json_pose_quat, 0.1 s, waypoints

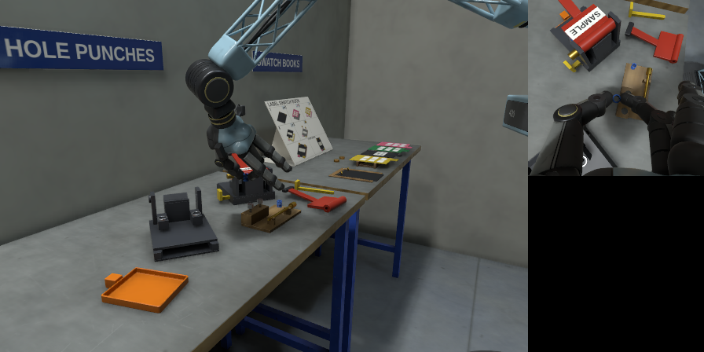R 803 71 133, -8 -53 -84, -99 11 2, 10, tips 0 -17 175, 30 109 170, 0 16 177, -30 106 172. Base. Camera 488 941 378, 28 -92 -26, -96 -29 -1
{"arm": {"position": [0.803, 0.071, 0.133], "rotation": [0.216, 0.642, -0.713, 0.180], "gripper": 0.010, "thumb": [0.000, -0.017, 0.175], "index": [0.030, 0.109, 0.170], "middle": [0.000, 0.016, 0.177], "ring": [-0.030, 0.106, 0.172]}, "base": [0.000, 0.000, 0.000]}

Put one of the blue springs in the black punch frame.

{"arm": {"position": [0.863, 0.147, 0.154], "rotation": [0.197, 0.725, -0.628, 0.201], "gripper": 0.000, "thumb": [0.000, -0.008, 0.172], "index": [0.030, 0.103, 0.173], "middle": [0.000, 0.001, 0.172], "ring": [-0.030, 0.109, 0.170]}}
